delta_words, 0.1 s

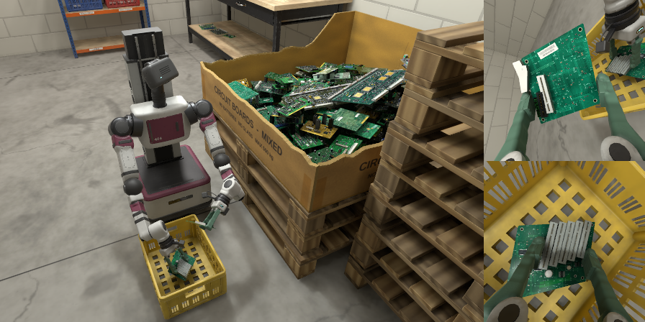R -291 1321 978, 41 87 -27, -55 0 -84, 61. L -155 1084 1000, -52 44 -73, -34 68 65, 95. Camera 1418, 0 59 81, 100 0 0

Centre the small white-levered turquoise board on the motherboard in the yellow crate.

R down 20 close 10 L down 20 close 12
